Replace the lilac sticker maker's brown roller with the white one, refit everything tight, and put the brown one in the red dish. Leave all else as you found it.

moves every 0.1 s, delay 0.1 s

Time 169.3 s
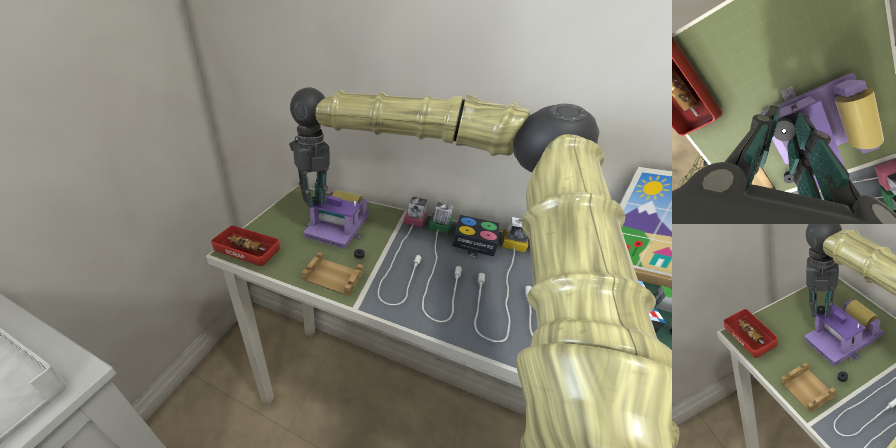C534 R484599424500600500594500534023e590541368 E475534

R499499499500530500500e499499500
R499499499500530500500
R499499499500531500500
R499499499500530500500
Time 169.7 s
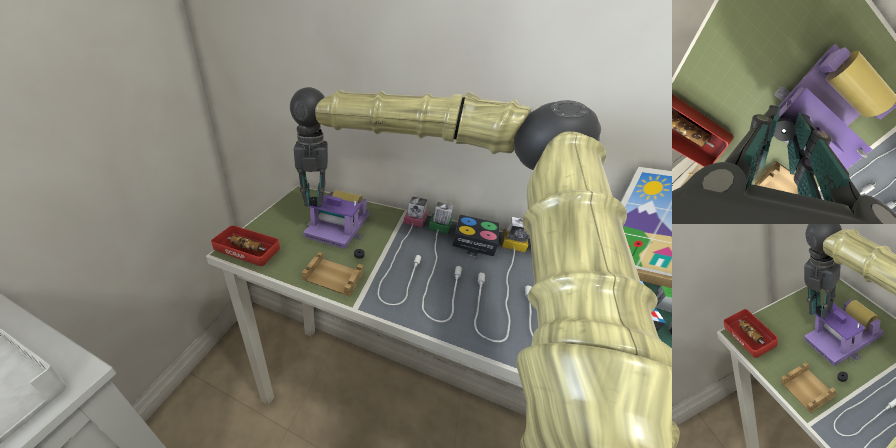C534 R484599424500600500600500491023e589540367 E475534

R499499499500520500500
hold
hold
R499499499500503500510
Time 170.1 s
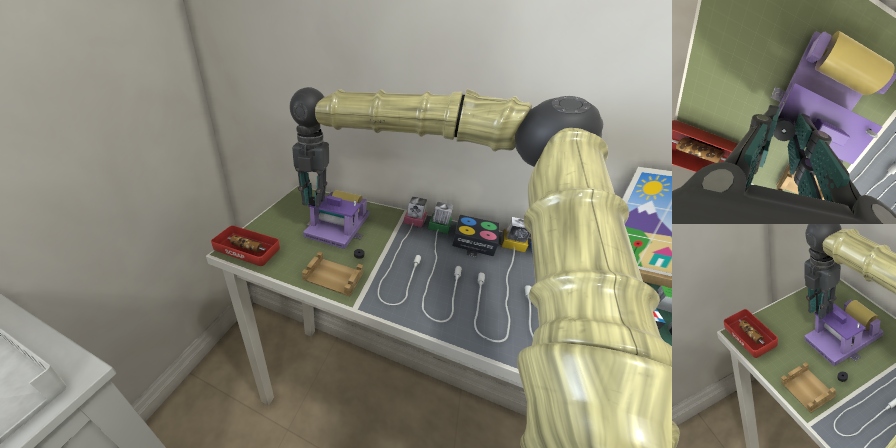C534 R484599424500600500595500470024e589538367 E475534

hold
hold
hold
R500499500500499500500
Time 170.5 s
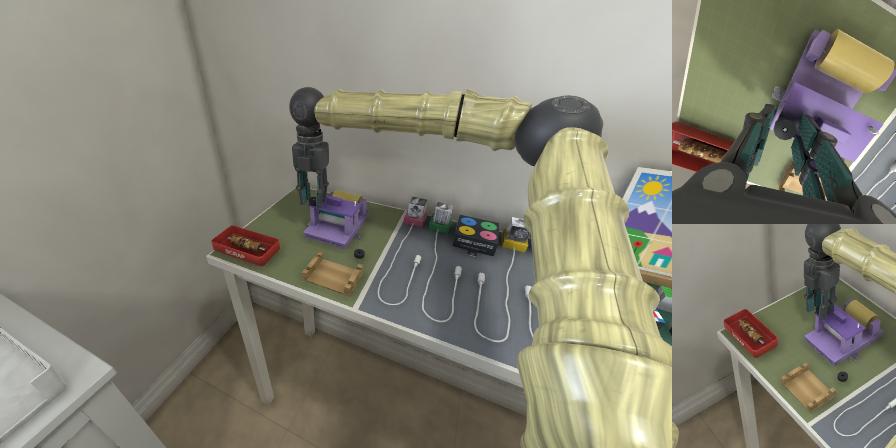C534 R484599424500600500595500468034e589538367 E475534

R500491500500492500500
R501481498500484500500
R508478491500474500503
R516482483500465500500
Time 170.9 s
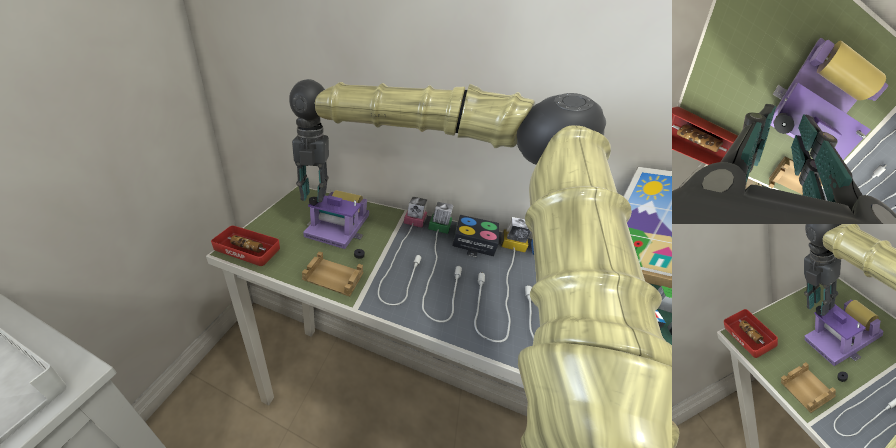C534 R485594423500600500599500486034e589537367 E475534

R526491474500461500500
R532499467500459500500e541514486
R535502463499458500500e544518484
R535503463499458500504e541517483
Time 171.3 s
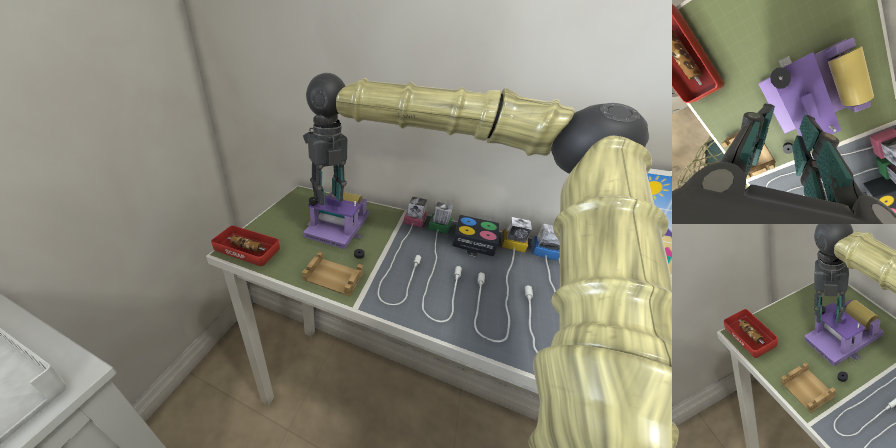C534 R496591411500600501590500544037e602540362 E475534

R534505464499458499500e539517482
R533508467499458499500
R526517474499458499500
R518527482499458500500
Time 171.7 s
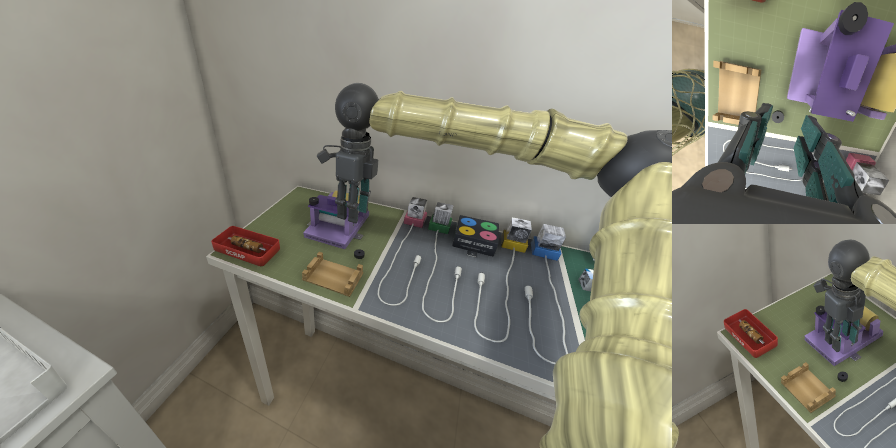C534 R512595395500600501538500593041e622550352 E475534

R508537491499460500500
R502541497500463499503
R500535499500471499500
R500525500500479500500e503513501
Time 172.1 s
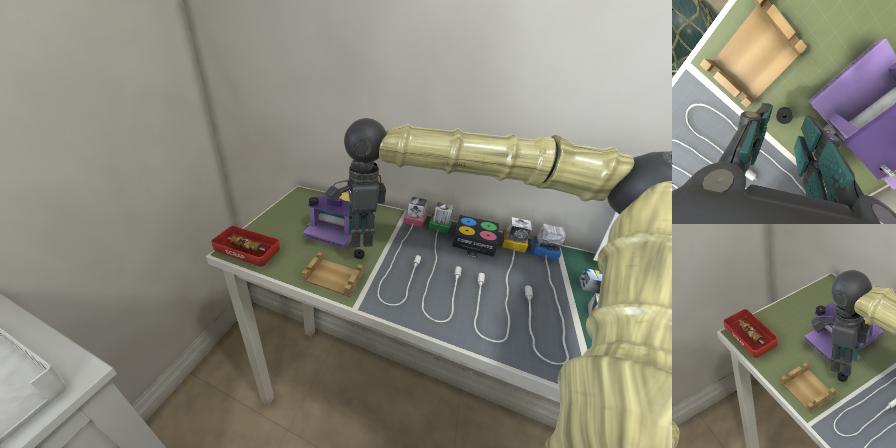C534 R514610392500600500488500599044e626555351 E475534

R500513499500488500500
R499504500
hold
hold
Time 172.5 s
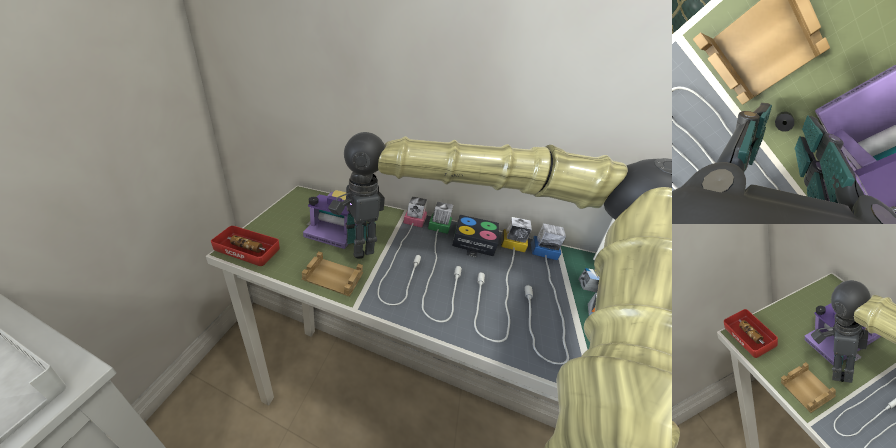C534 R514615392500600500474500596044e626558351 E475534

hold
hold
hold
R499506500500500500494
R500513500500500500492
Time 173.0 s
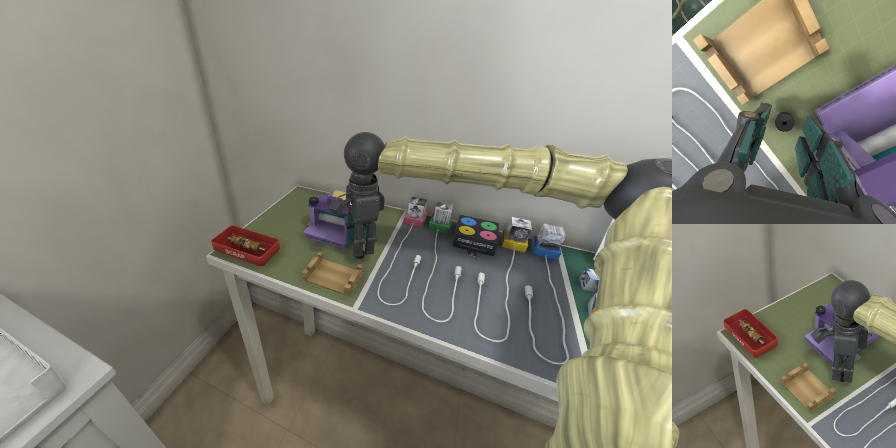C534 R514615392500600500474500597044e626558351 E475534

R500515500
R500512500
R500506500
hold
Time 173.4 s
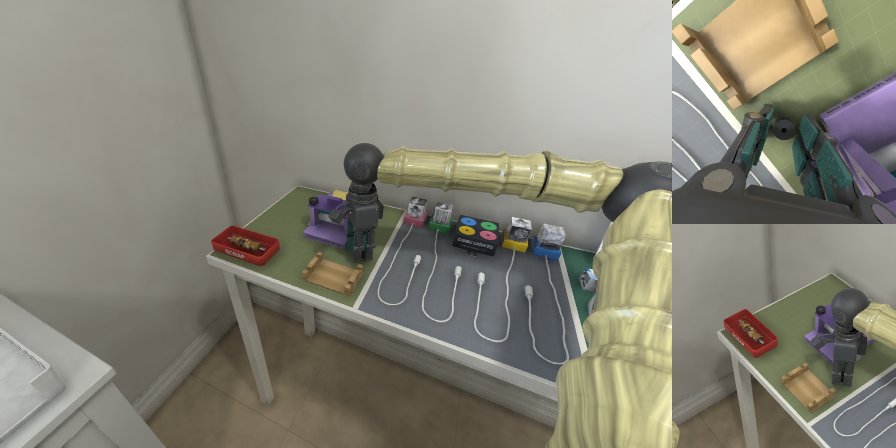C534 R514621392500600500474500597036e626560352 E475534

hold
R499500500500500500464
hold
hold
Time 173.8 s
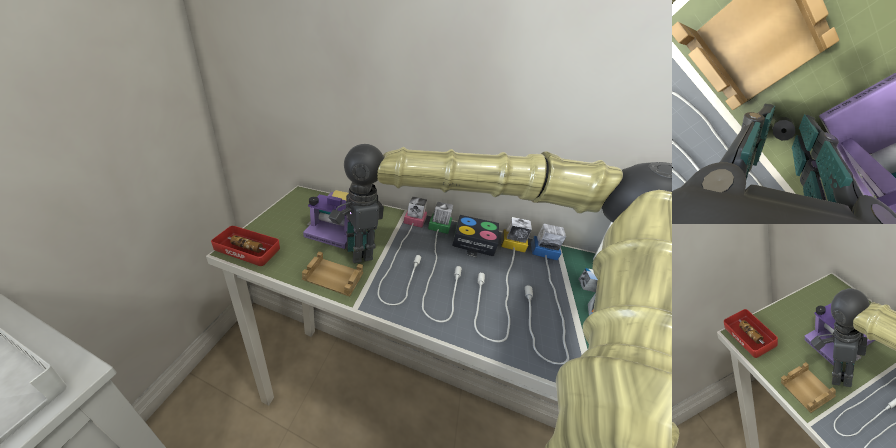C534 R514621393500600500474500597031e626560352 E475534

hold
hold
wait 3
R500489499500492500500
R500477499500482500500
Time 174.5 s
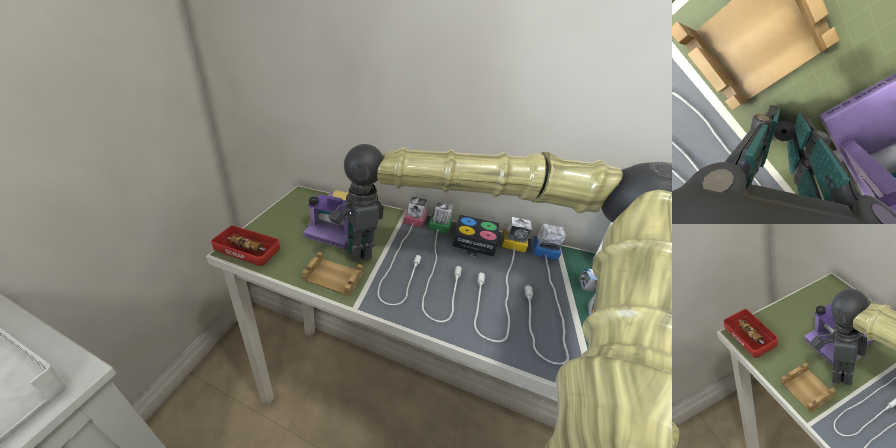C534 R514621393500600500474500597023e626560352 E475534

R499465499500473500500
R499457500500466500500
R499453502500462500500e496488500
R499455505500460499500e493490503
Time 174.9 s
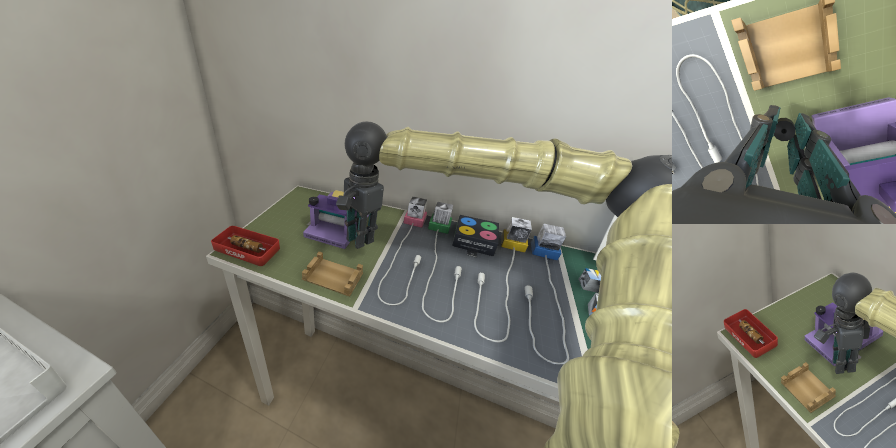C534 R514607393500600500439500579023e626556351 E475534

R497465516500459499500e488492507
R494476529500458500500
R492489540500458500500
R492497546501459500500
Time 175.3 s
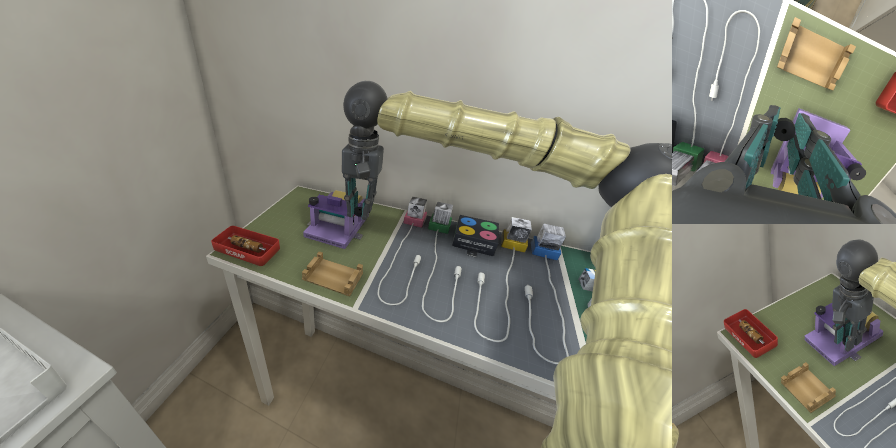C534 R513591400500600500404500529023e622552354 E475534

R492501547501461500500
R493502543501464500500
R497505530501467500500
R501509516502473500500
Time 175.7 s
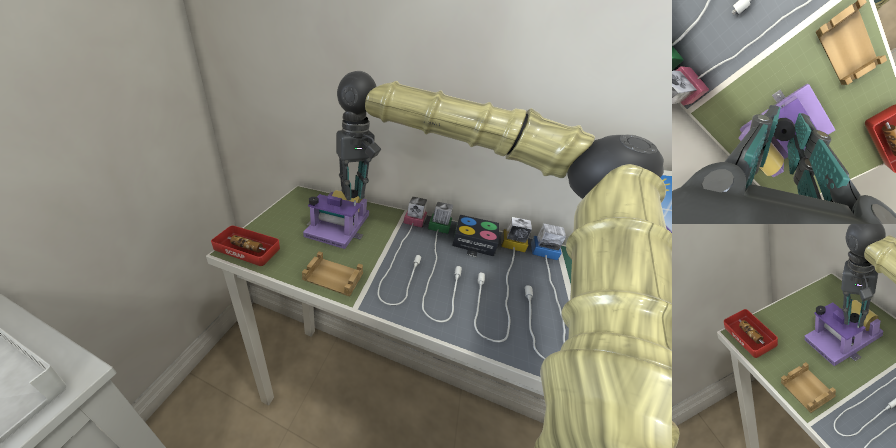C534 R510591420499600499405499470023e612551360 E475534

R502506506502484500500
R499502501
hold
hold
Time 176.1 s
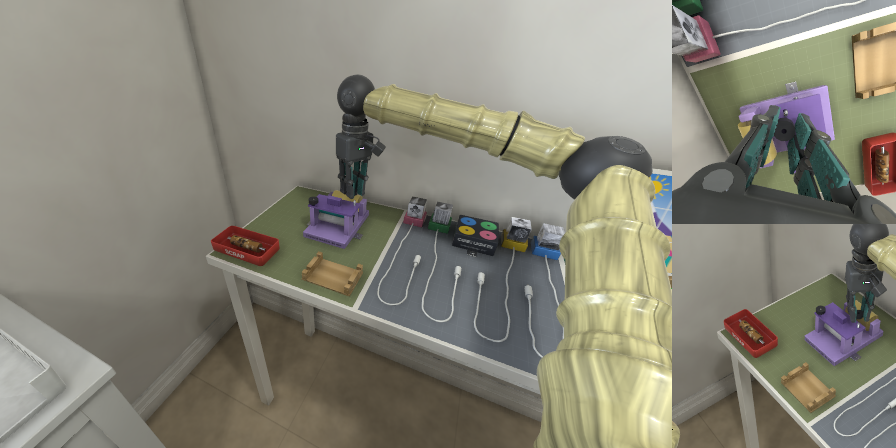C534 R511593424500600500416500446023e611552361 E475534

R501500499
hold
hold
hold
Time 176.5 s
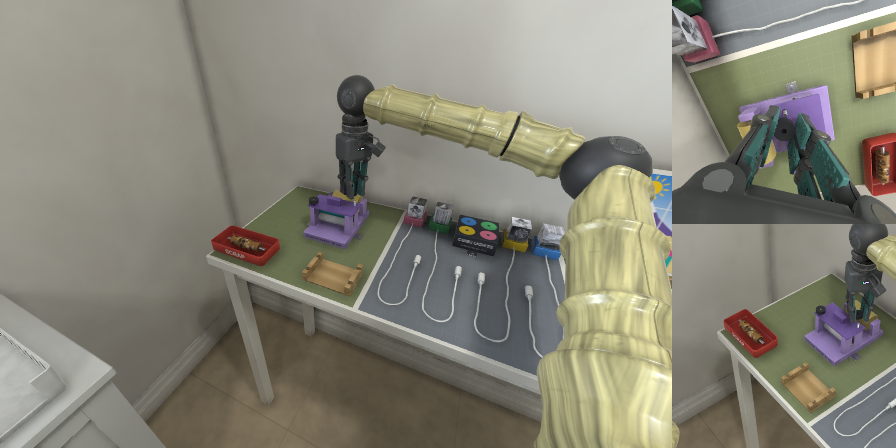C534 R511593424500600500416500446023e611552361 E475534

R503500496
R506501493
R506502494e506506498
R504502496
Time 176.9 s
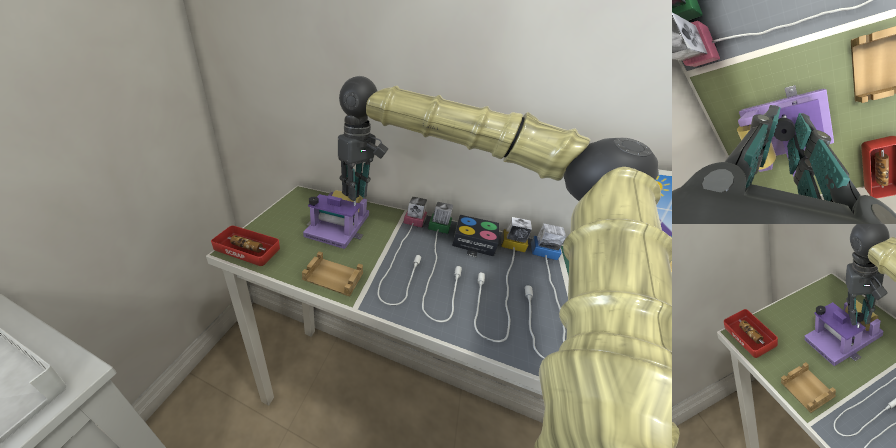C534 R512594422500600501416500446023e612553360 E475534

R501503498
R500502499
R499504499
R499505500
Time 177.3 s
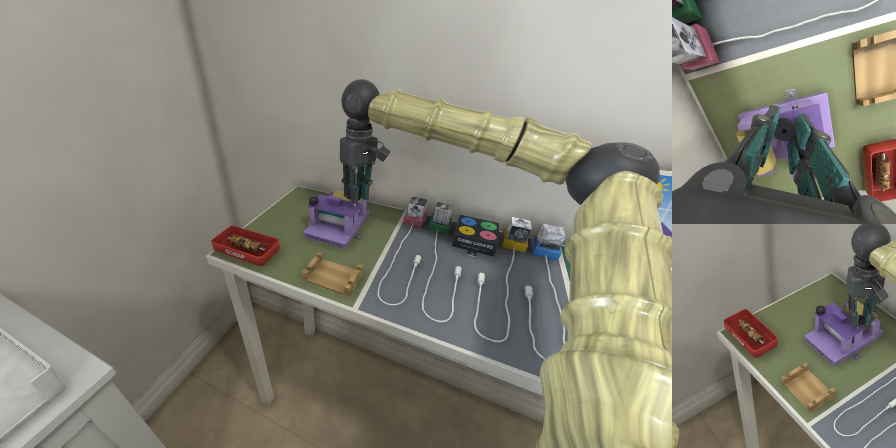C534 R513595422500600500416500446023e614555360 E475534

R500503500
R500502500
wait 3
R500501501
R499501501
R498501500
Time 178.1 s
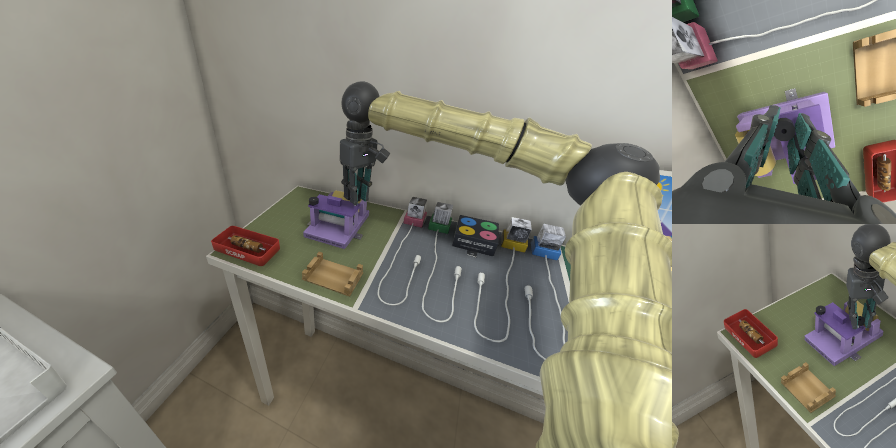C534 R513596422500600500416500446023e614555360 E475534

R498501498
R499501497
R501501498
R502501498
